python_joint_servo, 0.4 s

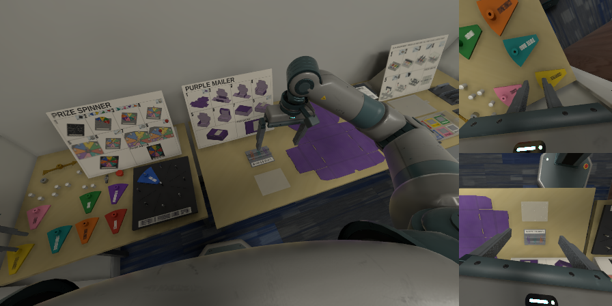R joints 53 46 -50 130 -103 115 -108, 463 -241 1019, 0 0 -100, 0 100 0, 128. L joints 88 97 -123 97 84 -55 78, 324 700 848, 0 2 -100, -97 25 0, 36. Torso joints 805. Base. Camera 124 -10 1517, 55 -9 -83, -17 -99 0
right.servo_j([0.923, 0.796, -0.865, 2.268, -1.795, 1.999, -1.877])
right.gripper.move(0.128)
left.servo_j([1.533, 1.693, -2.147, 1.696, 1.460, -0.957, 1.363])
left.gripper.move(0.036)
torso.move(0.805)
base.move(0.000, 0.000, 0.000)

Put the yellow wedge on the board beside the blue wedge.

right.servo_j([0.923, 0.795, -0.865, 2.266, -1.796, 1.999, -1.879])
left.servo_j([1.497, 1.760, -2.144, 1.808, 1.186, -0.926, 1.536])
